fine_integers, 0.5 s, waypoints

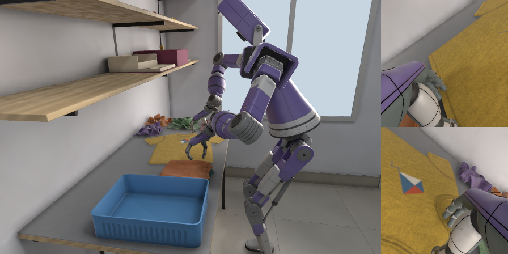R 405 -230 35, 0 0 -100, 100 8 0, 50, tips 15 17 124, 21 88 126, 4 76 125, -12 77 122. L 371 159 35, 0 0 -100, -100 -9 0, 50, tips 14 -18 125, 21 -89 125, 4 -76 125, -12 -77 122. Base. Camera 227 1278 569, 15 -94 -32, -99 -14 -3
40465,-23012,3478,21250,23120,-39,4985,1463,1744,12416,2058,8835,12575,417,7624,12533,-1229,7740,12170,37069,15858,3518,-23130,21236,-58,4971,1447,-1780,12462,2106,-8868,12530,425,-7634,12503,-1224,-7731,12165,0,0,0

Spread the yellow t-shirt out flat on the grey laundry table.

40452,-22970,2856,21230,23097,90,4341,1526,1716,12403,2057,7713,12521,368,7639,12522,-1232,7720,12167,37107,15825,2801,-23144,21156,-82,4169,1462,-1769,12448,2113,-7540,12537,425,-7701,12501,-1227,-7710,12162,-7,6,-1
